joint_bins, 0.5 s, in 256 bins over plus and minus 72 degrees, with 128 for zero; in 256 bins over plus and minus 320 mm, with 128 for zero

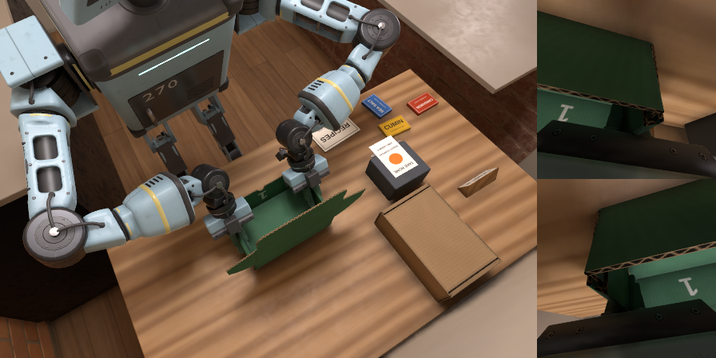R joints 103 26 -109 115 36 -81 107, 483 -87 818, 55 -5 -83, 9 100 0, 9. L joints 102 38 -108 118 35 -70 91, 492 141 811, 53 -4 -85, 7 100 0, 13. Torso joints 425. Base. Camera 765 -144 1668, -42 23 -88, 58 82 -6

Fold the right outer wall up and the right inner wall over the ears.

126 128 127 126 126 130 128 16 128 128 128 128 128 128 128 30 128 128 128 128
